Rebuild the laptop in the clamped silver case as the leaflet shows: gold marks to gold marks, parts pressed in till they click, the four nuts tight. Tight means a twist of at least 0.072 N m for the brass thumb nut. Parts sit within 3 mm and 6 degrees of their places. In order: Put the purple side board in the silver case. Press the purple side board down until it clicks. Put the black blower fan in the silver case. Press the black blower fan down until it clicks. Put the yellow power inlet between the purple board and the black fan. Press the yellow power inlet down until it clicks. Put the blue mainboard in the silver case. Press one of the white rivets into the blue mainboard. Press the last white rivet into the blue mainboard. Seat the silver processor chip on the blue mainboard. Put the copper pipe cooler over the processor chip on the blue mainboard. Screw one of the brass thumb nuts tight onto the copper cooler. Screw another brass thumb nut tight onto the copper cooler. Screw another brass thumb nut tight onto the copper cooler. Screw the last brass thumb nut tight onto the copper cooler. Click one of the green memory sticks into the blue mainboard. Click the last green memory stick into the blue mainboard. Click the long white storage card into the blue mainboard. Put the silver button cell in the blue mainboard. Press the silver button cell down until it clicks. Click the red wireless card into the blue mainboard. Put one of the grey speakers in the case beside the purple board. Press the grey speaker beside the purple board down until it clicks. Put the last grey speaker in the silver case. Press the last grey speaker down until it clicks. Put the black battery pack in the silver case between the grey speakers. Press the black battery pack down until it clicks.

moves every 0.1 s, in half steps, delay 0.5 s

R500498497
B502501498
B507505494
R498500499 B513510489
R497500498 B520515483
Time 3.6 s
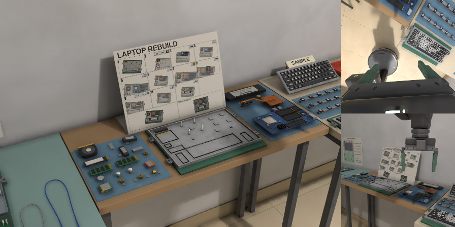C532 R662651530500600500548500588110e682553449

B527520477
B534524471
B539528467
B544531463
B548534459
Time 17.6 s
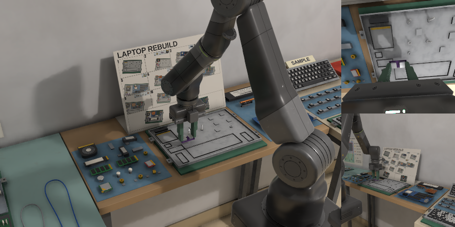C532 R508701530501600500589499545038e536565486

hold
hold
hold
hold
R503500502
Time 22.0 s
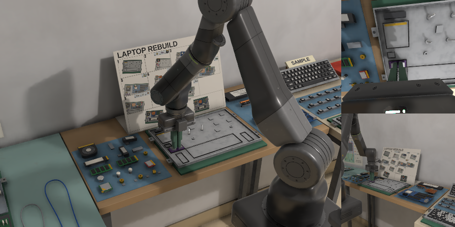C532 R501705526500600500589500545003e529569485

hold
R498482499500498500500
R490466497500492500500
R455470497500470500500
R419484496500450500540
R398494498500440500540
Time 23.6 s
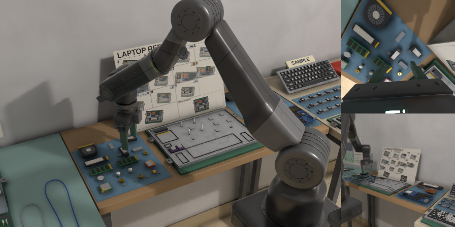C532 R459700525501600500522500598068e513578481

R455510497500472503500
R481506499500486503500
R497502500
R503500500
R503500500
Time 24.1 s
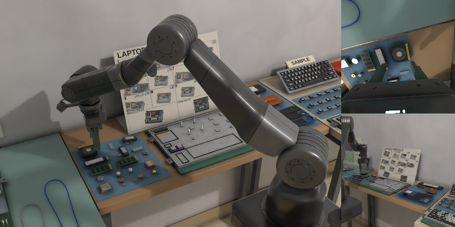C532 R432700524502600500465501594068e499592481

hold
hold
R500508500
R499518502502498501500
R500522500
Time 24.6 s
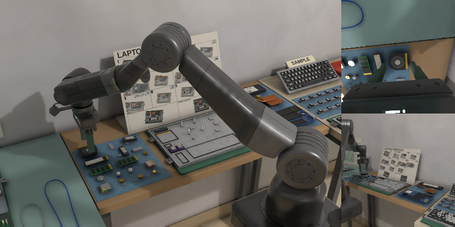C532 R428702524501600500456500590068e495597481

R501520498
R503512500
hold
hold
R503498500500500500460
R501498498500500500460
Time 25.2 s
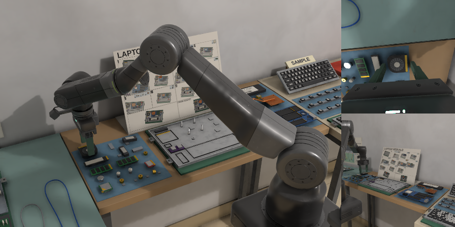C532 R427705524500600501456500590068e494599481

R501498498500500500460
hold
R503498500500500500490
R503498500500500500490
R503498500500500500490
hold
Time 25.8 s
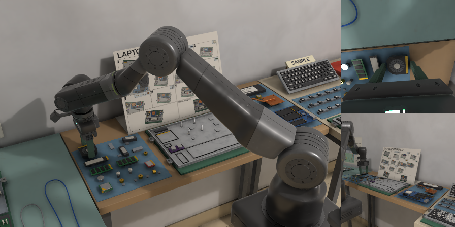C532 R427707524500600501456500590068e493600481

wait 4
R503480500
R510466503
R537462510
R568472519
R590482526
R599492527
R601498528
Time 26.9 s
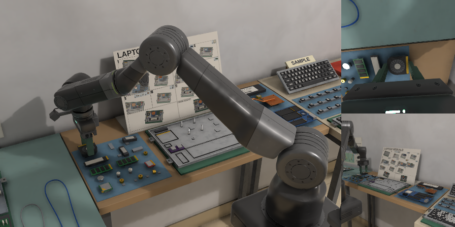C532 R427705524500600501456500590057e494599481

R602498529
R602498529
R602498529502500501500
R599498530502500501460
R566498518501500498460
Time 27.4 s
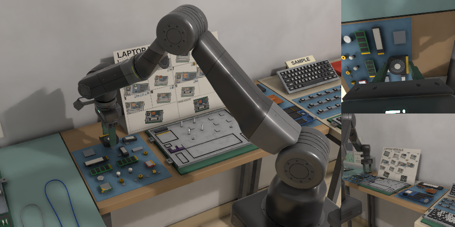C532 R448700531500600500456500590057e505587483

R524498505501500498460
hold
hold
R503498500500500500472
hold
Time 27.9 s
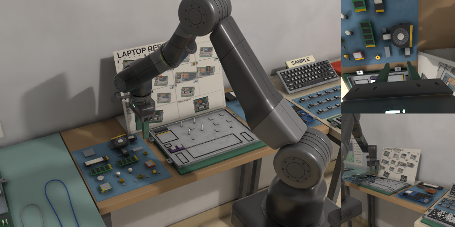C532 R474700539499600501456499590047e518577488

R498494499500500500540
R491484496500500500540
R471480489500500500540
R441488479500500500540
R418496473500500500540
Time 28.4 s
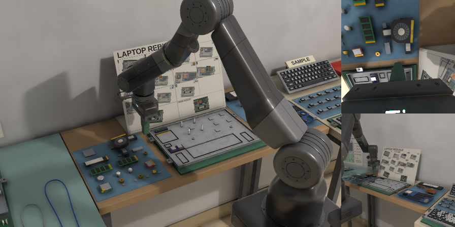C532 R475700539500600501456499590000e519577488

R412498471499500502540
R424502475497500500529
R448508482
R473510490
R491506496
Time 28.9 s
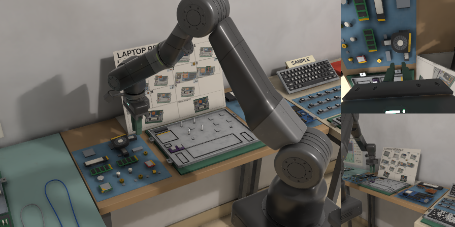C532 R466697536501600501456499590029e517577486

hold
hold
hold
hold
hold
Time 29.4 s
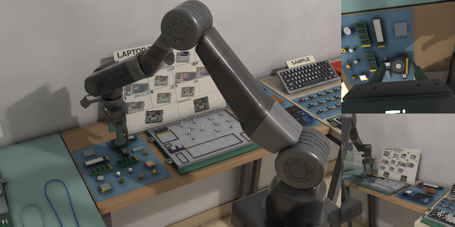C532 R450699531501600500456500590068e507584484

R502498497
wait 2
R503498500
hold
R504498501
R506498502502502497500
R508498503504506491500
R511498505507510487500
R513498507507510487500
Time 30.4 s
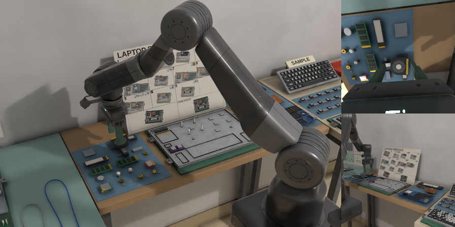C532 R450699531501600500456500590068e507584484

R511498505505508489500
R508498503503504492500
R504500501
hold
hold
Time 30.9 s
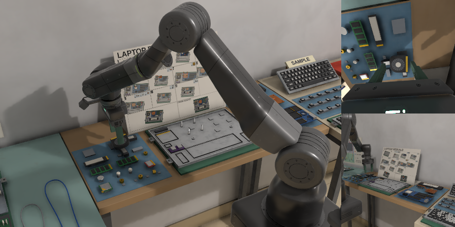C532 R452699532507600503460500592068e506585484

hold
R504508501500502500500
R504520501
R504524501
R504522501
R504512501500500503500
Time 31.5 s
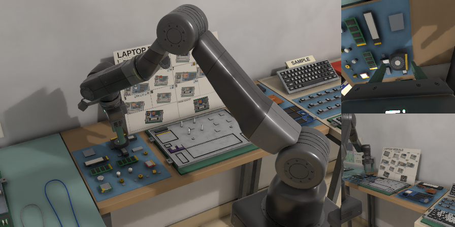C532 R453700533512599505463500593068e505587484

hold
hold
R503498500500500500460
R503500500500500500460
R503500500500500500460
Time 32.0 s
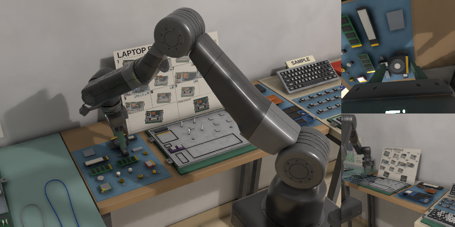C532 R453705533512599505464500593068e503589485

hold
R501496498500500500460
R501496498500500500490
R503498500500500500490
R503498500500500500490
hold
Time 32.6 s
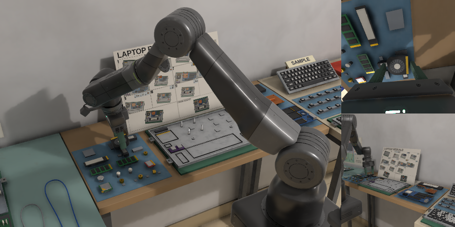C532 R453705533512599505464500593058e503589485

hold
hold
hold
hold
hold
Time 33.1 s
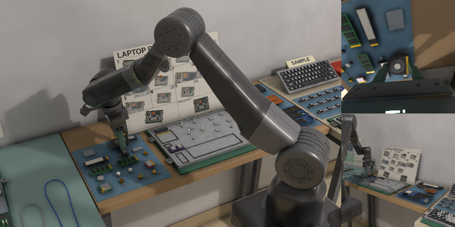C532 R453705533512599505464500593057e503589485

hold
R506484499
R512472501
R540474509499498504500
R569486518498496506500
R585492522497494508500
R590496523495494506500
R591496524495494506500
R591498524497494508500
R590498523497494508500
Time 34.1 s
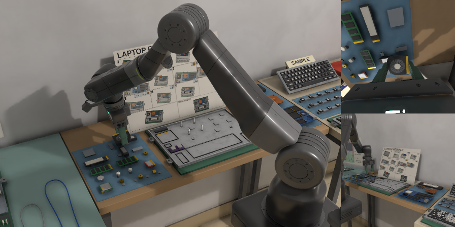C532 R457701534511599505463500593057e507585485

R581500521498494506500
R555510513
R528522506499498502500
R509518501
R503506500
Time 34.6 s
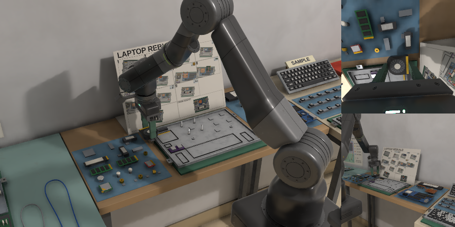C532 R481700541503600501458500591057e521576490

hold
R501498498
hold
hold
R503504500
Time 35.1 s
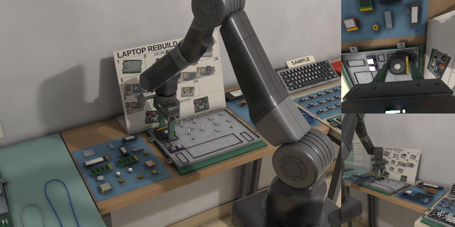C532 R493704544500600500455500589057e526575494

R502508501500502500500
R500508500
R501506498
hold
R503502500500500500510
R503502500500500500506
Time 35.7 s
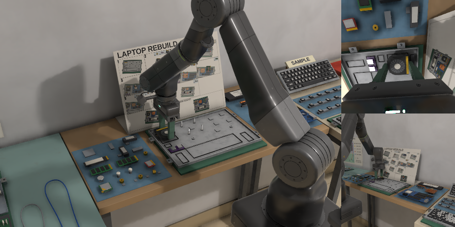C532 R493704544500600500455500589057e526575494

hold
hold
hold
R501498498
hold
R501494498
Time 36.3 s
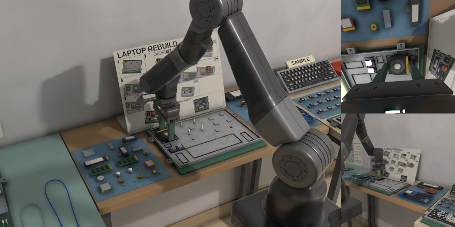C532 R493706544500600500456500590057e525576495

R503490500
R503488500
R501488498
R500492500
hold
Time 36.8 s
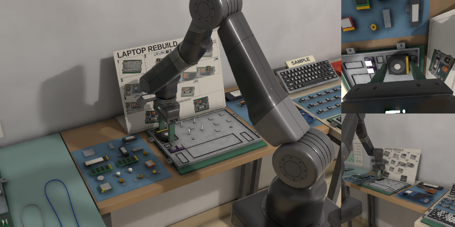C532 R493706544500600500456500590063e525576495

R503498500
R501498498503498500477
hold
R501498498500500500500
hold
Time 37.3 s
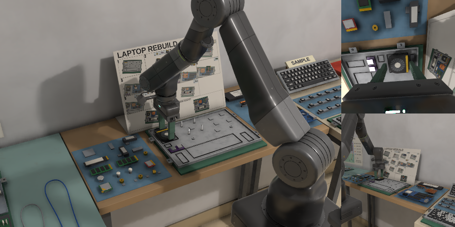C532 R493704544500600500456500590063e526575494

hold
hold
hold
R503502500
R503508500
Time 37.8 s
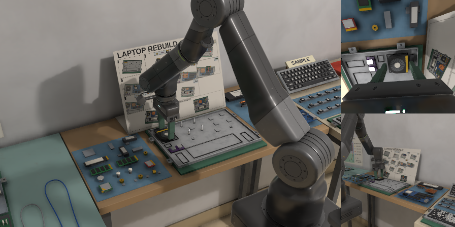C532 R493704544500600501455499589063e526575494

R501512498
R501514498
R501520498
R501524498
R501524498
